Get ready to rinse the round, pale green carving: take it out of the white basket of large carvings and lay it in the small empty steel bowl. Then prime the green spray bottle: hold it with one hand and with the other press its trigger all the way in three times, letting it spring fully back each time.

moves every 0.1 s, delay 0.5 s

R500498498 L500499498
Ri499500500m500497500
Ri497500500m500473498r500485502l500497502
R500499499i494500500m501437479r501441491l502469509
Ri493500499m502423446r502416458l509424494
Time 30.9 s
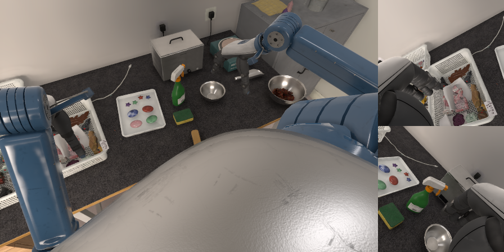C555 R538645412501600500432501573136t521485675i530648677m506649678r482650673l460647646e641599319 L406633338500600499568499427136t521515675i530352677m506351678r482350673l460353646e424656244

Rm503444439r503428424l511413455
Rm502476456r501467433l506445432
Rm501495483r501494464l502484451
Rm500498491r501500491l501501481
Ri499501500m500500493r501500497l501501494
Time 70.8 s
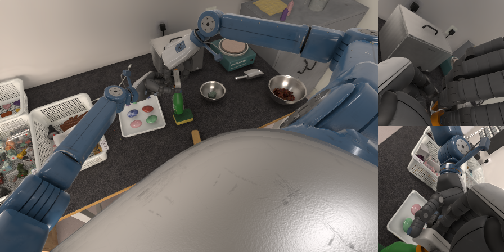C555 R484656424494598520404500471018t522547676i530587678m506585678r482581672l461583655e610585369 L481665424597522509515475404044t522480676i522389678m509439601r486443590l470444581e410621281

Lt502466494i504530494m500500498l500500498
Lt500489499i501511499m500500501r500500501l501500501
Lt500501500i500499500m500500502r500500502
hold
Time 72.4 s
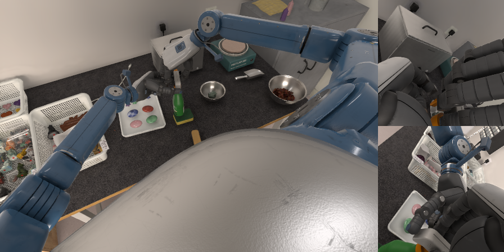C555 R484656424494598520404500471018t522547676i530587678m506585678r482582673l461583655e610585369 L481664424597522510515476404060t522489677i521378678m509439602r486443590l469442580e410621281

Lt502466494i503541494m500501495r500500496l501500496
Lt503459491i504543492m500500495r500500496l501499496
Lt503455489i504540491m500500495r500500496l501499496
Lt503455489i505539491m500500496r500500496l501499496
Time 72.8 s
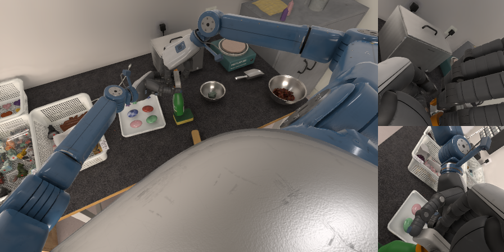C555 R484656424494598520404500471018t521547676i530587678m506585678r482582673l461583655e610585369 L481664424597522509515476404054t521482677i521377678m509438606r486443594l470445584e410621281

Lm500500496r500500496
Lt503457490m500500496r500499496l500499497
Lm500500496r499499496l500499497
Lm500500496r499499496l500499497
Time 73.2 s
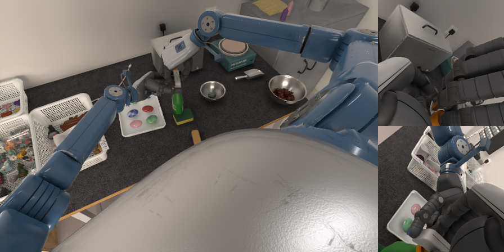C555 R484656424493598520404499471018t522546676i530587678m506585678r482581672l461583655e610584369 L481665424597522509515475404044t522479677i521389678m509438600r486443590l470444580e410621281

Lt501478497i502521497m500500499r500500499l500500499
Lt500499500i500500501m500500502r500500502l501501502
Lt500501500i500499500m500500503
Lr500500502
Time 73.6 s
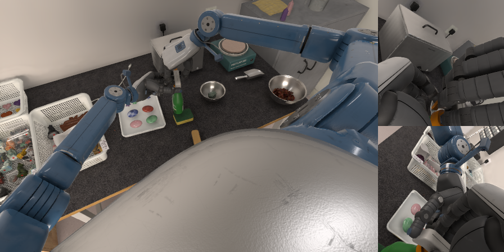C555 R484656424493598520404500471018t522546676i530587678m506585678r482581672l461583655e610584369 L481665424597522509515475404044t522479677i521388678m509438595r486442584l470443576e410621281

Lt500496500i500505500
Lt501496500
Lt501500500i501502500m500500501r500500501
Lt501504500i501499500m500500505r500500503l500501502
